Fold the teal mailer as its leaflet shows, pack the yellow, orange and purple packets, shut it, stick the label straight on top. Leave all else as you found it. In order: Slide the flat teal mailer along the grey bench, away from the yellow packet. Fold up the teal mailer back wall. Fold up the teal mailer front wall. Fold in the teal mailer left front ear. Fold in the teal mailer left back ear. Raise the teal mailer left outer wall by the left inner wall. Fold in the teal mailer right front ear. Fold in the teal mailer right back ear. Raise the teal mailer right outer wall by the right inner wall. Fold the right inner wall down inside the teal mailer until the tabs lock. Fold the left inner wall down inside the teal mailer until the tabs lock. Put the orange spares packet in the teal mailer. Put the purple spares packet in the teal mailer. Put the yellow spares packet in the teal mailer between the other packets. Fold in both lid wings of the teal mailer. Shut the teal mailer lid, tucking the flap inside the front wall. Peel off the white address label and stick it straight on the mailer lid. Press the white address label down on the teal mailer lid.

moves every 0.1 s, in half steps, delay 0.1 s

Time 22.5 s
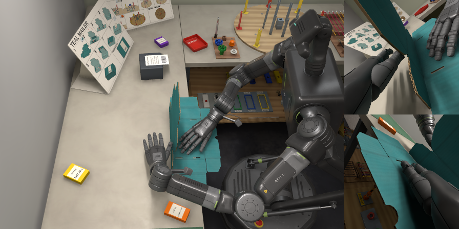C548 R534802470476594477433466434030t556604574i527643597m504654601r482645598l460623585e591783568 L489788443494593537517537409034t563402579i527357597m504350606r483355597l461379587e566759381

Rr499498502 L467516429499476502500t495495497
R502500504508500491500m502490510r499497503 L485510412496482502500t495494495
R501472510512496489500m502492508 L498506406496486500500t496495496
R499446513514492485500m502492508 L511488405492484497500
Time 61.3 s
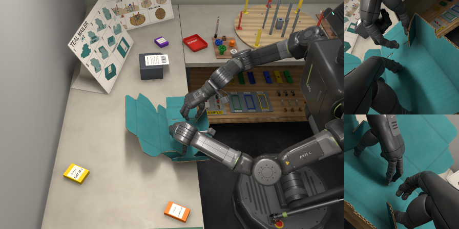C548 R528779491497600500403497474027t514527624i524568625m506568625r490540566l478539560e588759563 L515787467498600502511502401096t516508623i524396625m506395626r490460566l479461559e583747407

R481490526499488497500 Lt500498501
R466484549499476497500t502499500
R471486572501468498500 Lm498498501
R489496573500468500500t500498501
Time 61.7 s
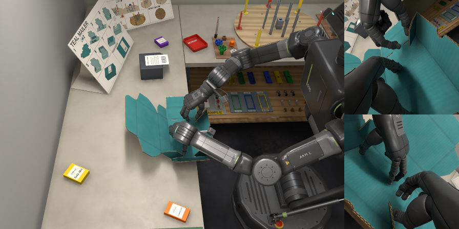C548 R525777497500600500407500464026t516527624i524568625m506568625r490540566l478539560e588755570 L515787467498600501511501401096t516508623i524396625m506395625r490460566l479461559e583747407

R500500552500478500500t499498500 Lm498498501
hold
hold
Rt499500500
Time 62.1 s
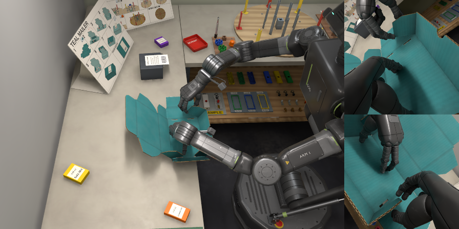C548 R524777505500600500412500452028t516525624i524568625m506568625r490540566l478539560e591753576 L515787467498600501511502401096t516508624i524396625m506395625r490460566l479461559e583747407

hold
hold
Lm498499502
R497502501
R496502502
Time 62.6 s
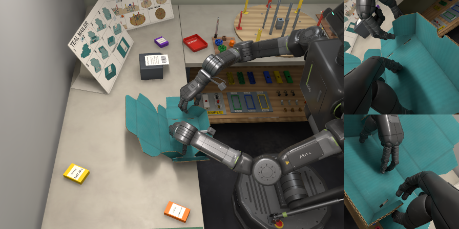C548 R524777505500600500412500452028t515525624i524568625m506568625r490540566l478539560e591753576 L515787467498600501511502401096t516508624i524396625m506395625r490460566l479461559e583747407

Lt499498500
hold
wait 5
R500500500 Lm498499501
R503500499 L506522499 B501500500
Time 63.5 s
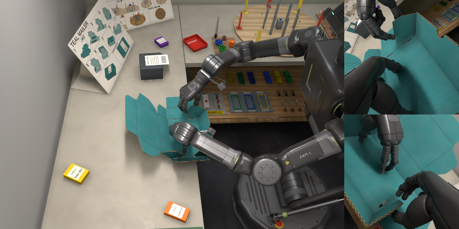C548 R524777505500600500412500452028t515525624i524568625m506568625r490540566l478539560e591753576 L515787467498600502511502401096t515508623i524396625m506395625r490460566l479461559e583747407

R509500501 L513522499 B504500500
R513500501 L519522500m498500501 B507500500
R518500502 L524522499 B510500500
R523500501 L529522500t501498500m499500501 B513500500
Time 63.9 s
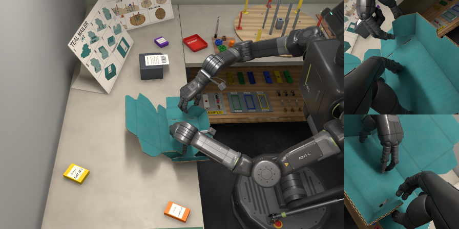C548 R524777505500600500412500452028t515525624i524568625m506568625r490540566l478539560e590754577 L516787467498600501511502401096t515508623i524396625m505395625r490460566l479461559e582749405

R528500501 L529522500 B514500500
R526502500 L529522500 B513500500
R525500502 L529522500 B512500500
R521500501 L524522499t499497501m498501502 B510500500
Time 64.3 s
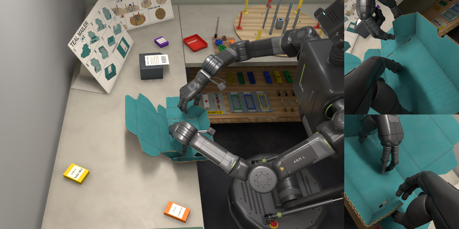C548 R524777505500600500412500452028t515525624i524568625m506568625r490540566l478539560e587755579 L515787467498600501511501401096t516508623i524396625m507395625r490460566l479461559e579751401

R513500501 L517522499 B507500500
hold
R503498499
Lt499497500
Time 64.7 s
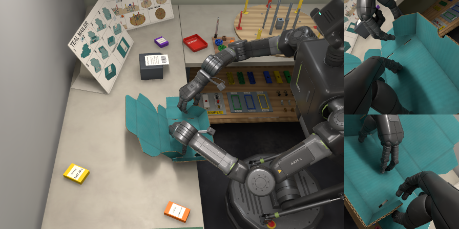C548 R524777505500600500412500452028t515525624i524568625m506568625r490540566l478539560e585755579 L515787467498600501511502401096t516509623i524396625m507396625r490460566l479461559e578752400

hold
Lm498500502
Lt499497501
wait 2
L500500500500500500500
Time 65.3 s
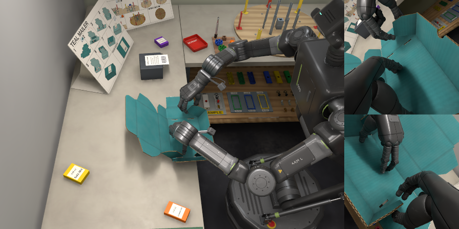C548 R524777505500600500412500452028t515525624i524568625m506568625r490540566l478539560e585755579 L515787467498600502511502401096t515508623i524396625m506396626r490460566l479461559e578752400

hold
Lt499498500
R492498512496494500500t500501500i500499500m500499500 Lm501500499
R479500532487482501500t501508498i499496499m500496498r500500498l501500498 Lt499498500
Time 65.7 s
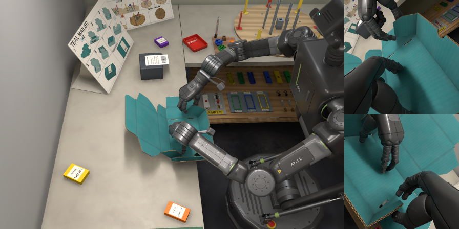C548 R523777506500600499413500451028t515525624i524568625m506568625r490540566l478539560e586755580 L515787467498600502511503401096t515507623i524396625m505395627r490460566l479461559e578752400

R467504552482472503500t500504500i500496500m500496500r500501500l501500500 Lm502501498
R461504561480468501500t501509498i500495499m500495499r500500499l501500499 Lm501501499
R460504558480470501500t499497501i501500500m500500501r500500501l500500501
R459502557479470503500t500499501i500500501m500500501 Lt501499500
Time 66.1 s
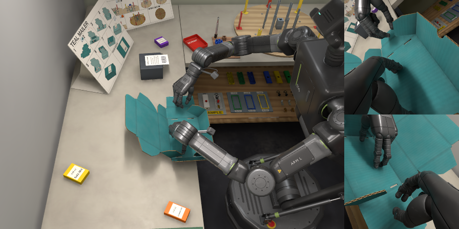C548 R516778516501599487424492435016t516532623i524563625m506563624r490540566l479539559e590752588 L515787467498600501511502401096t514507623i524396625m506396625r490460566l479461559e578752400

R458504551477472502500t500507499i499496500m500496499r500500499l500500499 L501500498
R449506546476474501500t500500501i500499500m500498500r499500500l500501500
R441512536472480499500t500503499i500498499m500498499r499500500l501500500
R435516527469484497500t501514495i499492497m499493497r500500498l500500499
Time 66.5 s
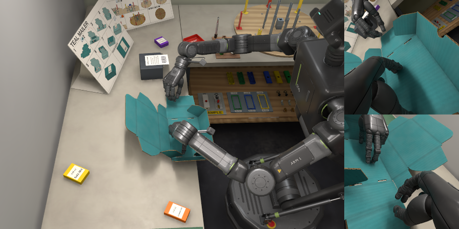C548 R505780525504595470437479425014t515533624i523562625m506562625r490540566l479539559e588751586 L515787467498600501511501401096t515506623i524396625m506396625r490460566l479461559e578752400

R434518514471488498500t500500501i500499501m500499501r501500500l500500501
R432514502478490500500t500503499i500499500m500499500l500500499 Lt501500500
R433512493487490501500t501509497i500496499m500496499r500501498l500501498
R445510472494490501500t499495502i501502501m500502501r500500501l501500500
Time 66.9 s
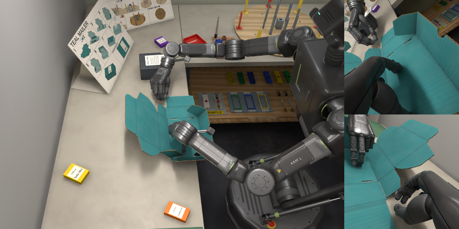C548 R492783526509589455443467425002t516540622i523558624m506558624r490540565l478539558e576749572 L515787468498600501511501401096t515507623i524396625m506396625r490460566l479461559e578752400

R463512443496492502500t499492502l500500501
R496514433
R530512446t500496501l500500501
R557498470502506501500
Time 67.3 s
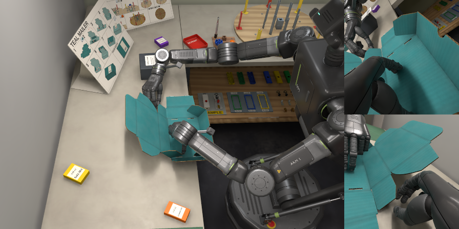C548 R489786515510588454446465423013t515533624i524561626m506561625r490540566l478539559e572749563 L515787467498600501511502401096t516507623i524396625m506396625r490460566l479461559e578752400

R567476488502510501500 Lt501499501
R565460484502516501500e563528572
R558456466502522501500i499500499
R549464446506526502500
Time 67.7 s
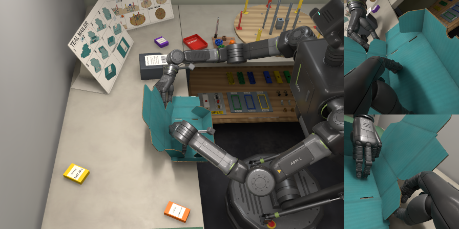C548 R501780511504589455438467429013t515532625i524560625m506561625r490540566l479539560e584756577 L515787468498600502511502401096t516508624i524396625m506397625r490460566l479461559e578752400

R536476433515528507500i500501500 Lt500499500
R521486430522526514500i501503501 Lt499503500m500497501
R509496430523524520500 Lm500496501
R500504433525522521500i501501500 Lt499503500m500495501
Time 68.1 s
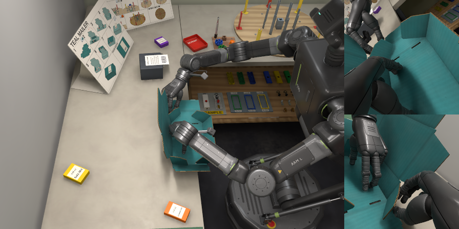C548 R505778500489594466427470438013t515533625i523562626m506560625r490540566l479539560e587757579 L515786467498600503511503401096t516510624i524396625m506399625r490460566l479461559e578752400

R492510438526522522500 Lm500494500
R490508456521518518500
R495502478512510510500i500499500
R506490513509500501500 Lt499495502i500502501m501499500
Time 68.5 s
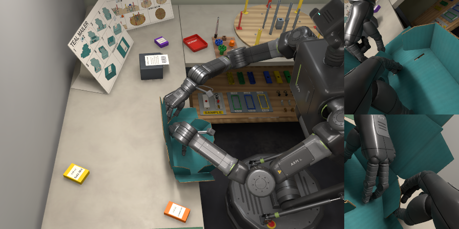C548 R503780492476595480423469444013t514533625i524562625m506561625r490540566l479539560e585761572 L515787467498600502511502401096t516512623i524396625m505398626r490460566l479461559e578752400

R515478550509492494500m501501500 Lt499491503i499504502m501501500r500500497l500499498
R509478579510492492500
R493494588506496494500 Lt500494502i500502501r500500497l501500497
R485506571 Lt500497501i500503500r500500497l500500498
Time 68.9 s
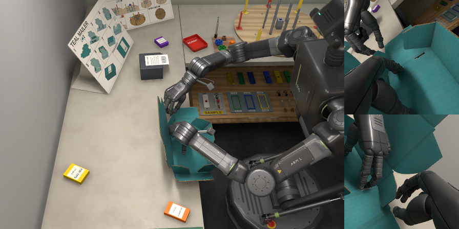C548 R505777505480597484425475439013t515533625i524561625m507561625r490540566l479539560e587755581 L515787467498600501511502401094t515508624i523400626m506397626r490460563l479460557e578752400

R489506536501500498500m499499500 Lt500498501i500502500m500501500l500500498
Lt500499501r500499499
Lt500499500
Lt500499500r500500501l500500501
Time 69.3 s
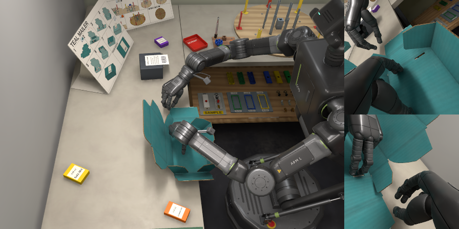C548 R503778510481597484424475439013t515533625i524561625m506561625r490540566l479539560e588754583 L515787467498600501511502401093t515508624i523402626m506398626r490459561l479460555e578752400

Lt500501500i500496500m500499500r500500502l500500502
Li500495499
R504496498
Lr500500501
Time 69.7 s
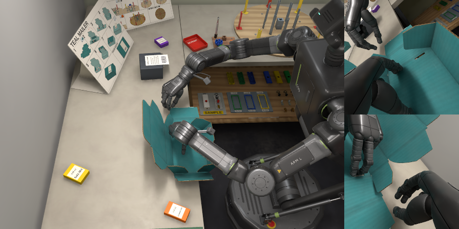C548 R503778510481597484424476439013t515533625i524561625m506560625r490540566l479539560e587754583 L515787467498600501511502401096t514509624i523397625m506397626r490459563l479460557e578752400

R504496498 Ll500500501
Lt501500500
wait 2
L506486480500500500500r500500501
L509474460498500499500
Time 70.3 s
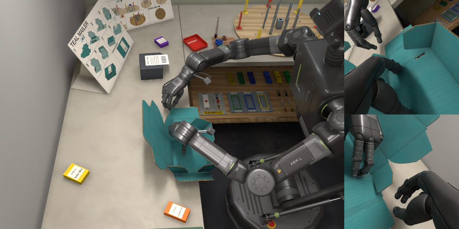C548 R503778510481597484424476439013t515533625i524561625m506560625r490540566l479539560e588754583 L515787467498600501511501401096t515509624i523397625m506397626r490459564l478460558e578752399

L511472445497500498500t500501500i500499500m500499500r500500502l500500501
L512484441497502498500
L513498439
L512510444498502499500l501501501
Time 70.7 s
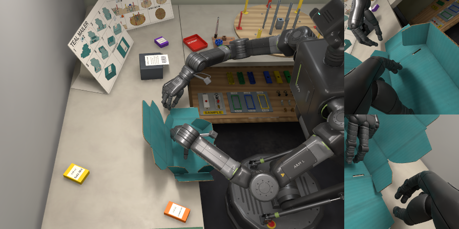C548 R503778510481597484424476439013t515533625i524561625m506560625r490540566l479539560e588754583 L517783456499600499510499401096t515510624i523395625m506396626r490459566l478460559e581751392

L510520466
L504524486498500499500
L501526498
L500526500
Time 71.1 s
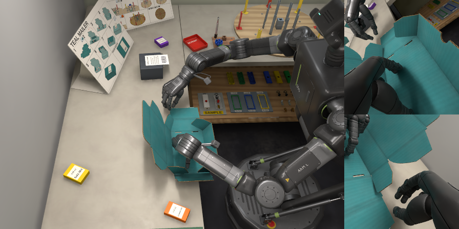C548 R503778510481597485424476439013t515533625i524561625m506560625r490540566l479539560e588754583 L518787450500600499510499400096t515510624i523396625m507396625r490459566l479461560e583752390

L503526499
Lm499499501
hold
Lm498498501
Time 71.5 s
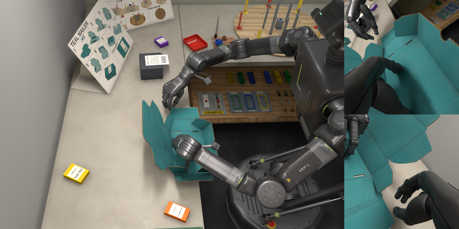C548 R504778509481597484424476439013t515533625i524561625m506560625r490540566l479539560e587754582 L518787451499600501510502400096t515510624i523396625m507397624r490459566l479461560e584753390

hold
R493502500495494497500 Lt501500500m498498502
R478508500487484491500
R465512499477476488500 Lm498497502
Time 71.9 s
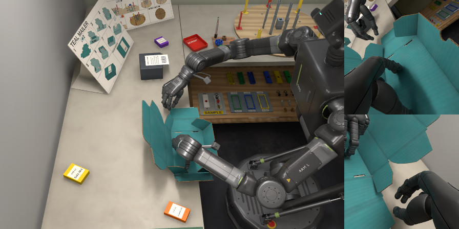C548 R502779509485597480427475437013t515533625i524561625m506560625r490540566l479539560e586754582 L518787451499600501510501400096t515511623i523396625m507397624r490459566l479461560e584753390

R461512498474474485500 Lm498497502
R461514498474472485500
R461514498473472487500
R467516481476474489500 Lm498496502
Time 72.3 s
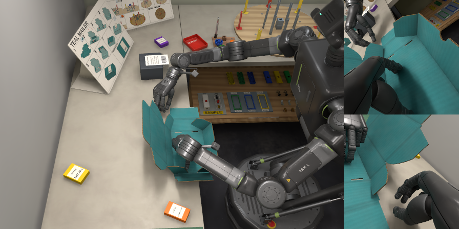C548 R495782508500592461437470429013t515533625i524561625m506560625r490540566l479539560e580753573 L518787451499600502509502400096t515511623i523396625m507397625r490459566l479461560e584753389

R475518453484478492500
R498516437491484496500 Lt501499500m497496502
R528510445497494498500 Lm497495501
R554498468500504500500 L503524499
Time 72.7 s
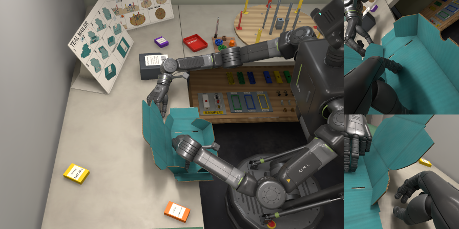C548 R495785498508588454444466425013t515533625i524561625m506560625r490540566l479539560e575754563 L518787450499600502509502400096t515510623i523396625m507396626r490459566l479461560e584753389

R567480488500510500500
R569470489500516500500
R566468471500520500500
R554476449506524502500 Lt501500499m496496501
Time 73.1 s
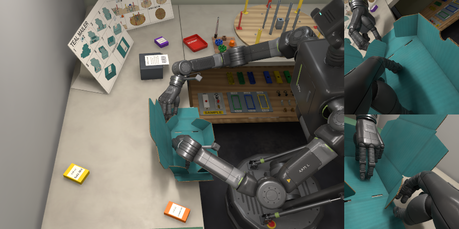C548 R508780494503589454437466430013t515533625i524561625m506560625r490540566l479539560e584758574 L518787450499600502509502400096t515510623i523396625m507396626r490459566l479461560e584753389

R538482437515528507500
R521490435521528511500 Lt501498500m496495501
R506496435524526518500 Lt501496501
R493504441526524519500
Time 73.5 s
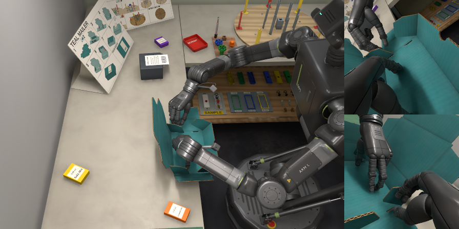C548 R513778482489594466427469439012t515533625i524561625m506560625r490540566l479539560e584760571 L518787450499600502509502400096t516510623i523396625m506396626r490459566l479461560e584753389

R482510446526524522500
R482510462521520516500m501502500 Lt500497501m497496500
R487506482511512509500
R501498517506502499500
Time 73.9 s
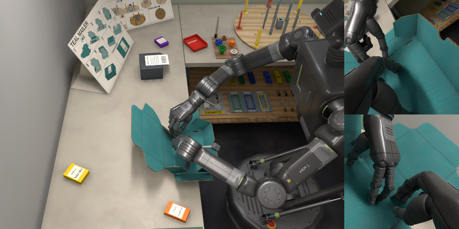C548 R510780474475595482423469445013t515533625i524561625m506560625r490540566l479539560e581763560 L518787450499600502509502400096t516509623i523396625m506395625r490459566l479461560e584752389

R518488554506494494500 Lt500497501
R515486581507492493500m500501501
R497496590505496492500m500500501
R484504573 Lm497497501
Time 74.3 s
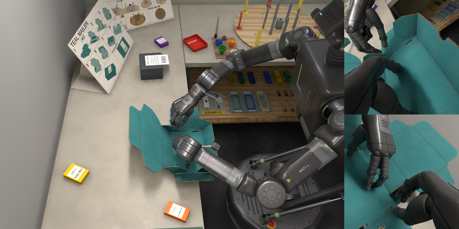C548 R512778487479597485423474441014t515533625i524561625m507562626r490540566l479539560e583760571 L518787450499600501509501400096t516509623i523396625m506395625r490459566l479461560e584752389

R486504541m500499500
R495502511
hold
Lt500498500
hold
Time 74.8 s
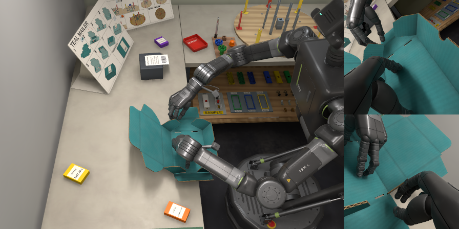C548 R510779492481597485423475441013t515533625i524561625m507561626r490540566l479539560e584758574 L518787450499600501509501400096t516508623i523396625m506395625r490459566l479461560e584752389

Lm497498502
R497502501
hold
R496502502 Lm498498501
Lt499498500
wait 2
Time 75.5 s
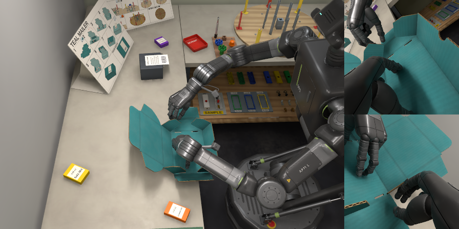C548 R510779492481597485423475441013t515533625i524561625m507561626r490540566l479539560e584758574 L518787450499600501509502400096t515508623i523396625m506395625r490459566l479461560e584752389

hold
Lm498499501
hold
Lt500497501
Lm498499502
R500500500
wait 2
Lt499498500m498499501
hold
R499500502t500499500i500501500m500501500
R501496510500506500500t500497500i500503500m500502500
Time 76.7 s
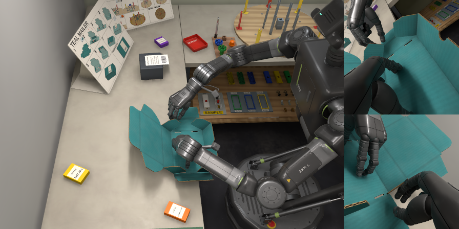C548 R510779493481597485423475441013t515533625i524561625m507561626r490540566l479539560e584758574 L518787450499600502509502400096t515508623i523396625m506395625r490459566l479461560e584753389

R503490521500516500500t500499500i500501500m500501500
R506484528500522500500t500495500i500504500m500504500 Lt500497501
R508484529500524500500t500499500i500501500m500501500 Lm498500501
R508484529500524500500t500494500i500506500m500506500
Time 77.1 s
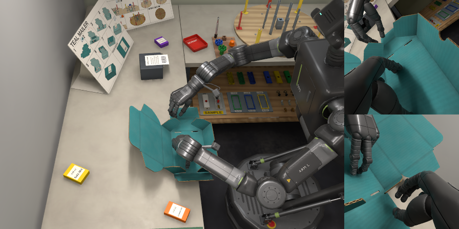C548 R511776497479597488416475452020t515529625i524564625m507564626r490540566l479539560e586759576 L518787450499600502509502400096t515508623i523396625m506395625r490459566l479461560e584753389

R507484530500524500500t500499500i500501500m499501500
R507484530501522498500t500494500i500505500m499506500
R509486530501522498500t500499500i499500500m500500499 Lt499497500
R519492526500522504500t500494500i500506500m500506500 Lm498500502
